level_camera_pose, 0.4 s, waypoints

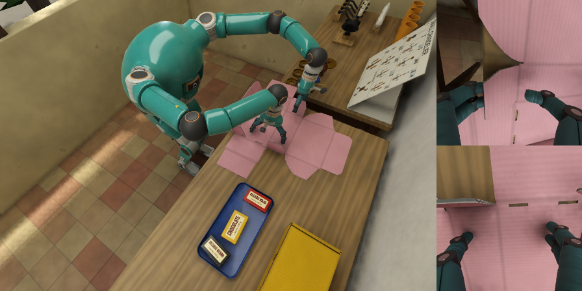R 166 768 536, 0 100 1, -86 0 52, 123, tips 0 -71 145, 12 70 147, -12 69 146. L 316 761 674, -11 98 -19, -50 -22 -84, 45, tips 0 32 129, 12 -31 131, -12 -31 130. Base. Camera 785, -5 84 54, 100 6 0
R541692384500600501414500552123t500500500i500500500m500500500 L579690419489598481450478416045t500500500i500500500m500500500 B500500500

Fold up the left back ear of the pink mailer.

R541695384500600500414500552108t500503501i500496501m500498501 L574683409490598482449480416044i500500499m500503499
